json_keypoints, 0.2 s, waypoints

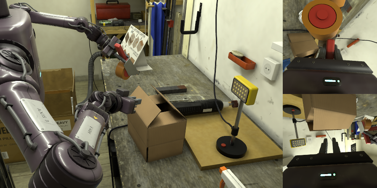R 449 -52 304, 77 53 -37, -56 83 2, 15. L 547 401 297, 70 -37 -61, 72 41 56, 22. Base. Camera 191 -799 765, 31 82 -48, 94 -34 1
{"right": {"points": [357.4, -115.3, 347.7, 459.2, -66.5, 303.5, 439.6, -37.5, 304.0]}, "left": {"points": [463.1, 445.9, 370.1, 561.6, 409.5, 308.4, 531.5, 392.4, 284.7]}, "base": [0.0, 0.0, 0.000]}

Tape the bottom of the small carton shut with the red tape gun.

{"right": {"points": [357.1, -115.3, 347.8, 458.9, -66.4, 303.6, 439.3, -37.5, 304.2]}, "left": {"points": [465.8, 437.2, 390.3, 559.0, 398.0, 324.9, 545.9, 385.1, 317.0]}, "base": [0.1, 0.0, 0.000]}
